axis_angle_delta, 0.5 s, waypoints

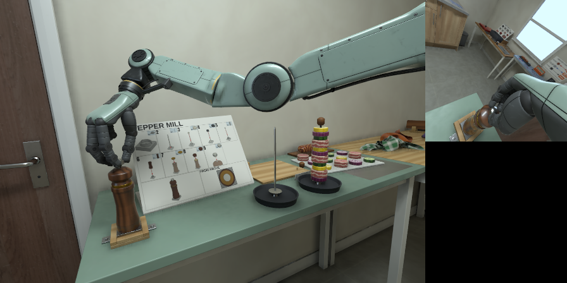R 811 135 205, 0 1 -100, 23 97 0, 13, tips 19 39 148, 32 69 150, 7 73 149, -13 51 67. Base. Camera 404 488 325, 40 -90 -19, -92 -39 -6

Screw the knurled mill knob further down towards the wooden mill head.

position: 0.1 0.0 -1.2; rotation: -0.93 0.36 0.00 0.1; gripper: 0.0; thumb: 0.4 3.2 -1.3; index: -0.4 -1.6 -0.6; middle: 0.0 -1.5 -0.7; ring: 0.0 0.0 0.0
